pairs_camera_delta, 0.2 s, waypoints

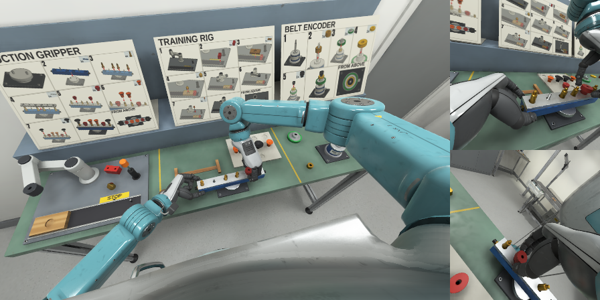R 84 70 602, 0 58 81, 43 73 -53, 30, tips 15 24 124, 21 69 125, 4 70 125. L -86 131 608, 76 20 62, 25 78 -57, 17, tips 15 -26 124, 14 -69 125, 6 -45 63. Base. Head -14 54. Camera 616, 0 -58 -81

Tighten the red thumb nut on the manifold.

R: position x=+0 y=+0 z=+0 rotation rx=+0.0 ry=+0.2 rz=+0.2 grip=-9 thumb thumb_x=+0 thumb_y=+5 thumb_z=+0 index index_x=+0 index_y=-4 index_z=+0 middle middle_x=+0 middle_y=-5 middle_z=+0 | L: position x=+0 y=+1 z=+0 rotation rx=-0.1 ry=+0.0 rz=+0.0 grip=-15 thumb thumb_x=+3 thumb_y=-35 thumb_z=-14 index index_x=+7 index_y=+36 index_z=-16 middle middle_x=+0 middle_y=+0 middle_z=+0 | base forward=+0 left=+0 turn_left=+0.0
